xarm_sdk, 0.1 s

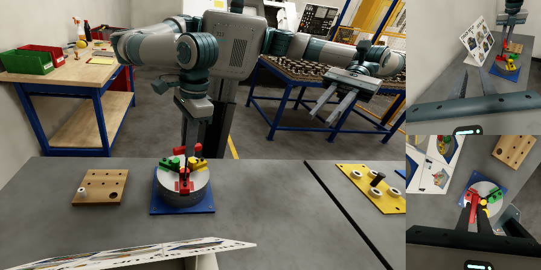R 723 -94 226, 0 0 -100, -85 -53 0, 17. L 658 248 352, 61 -57 -54, -68 -73 0, 32. Base. Camera 1147 -49 567, -83 -2 -56, -10 99 12
right.set_servo_cartesian([722.8, -94.4, 225.9, -179.9, -0.2, -57.7])
right.set_gripper_position(114)
left.set_servo_cartesian([658.0, 247.6, 352.4, -179.5, -57.2, -43.6])
left.set_gripper_position(216)
base.move(0.0, 0.0, 0.0)

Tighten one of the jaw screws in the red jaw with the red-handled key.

right.set_servo_cartesian([723.0, -95.1, 225.4, -179.6, 0.1, -91.2])
right.set_gripper_position(0)
left.set_servo_cartesian([658.0, 247.3, 352.5, -179.4, -57.1, -43.7])
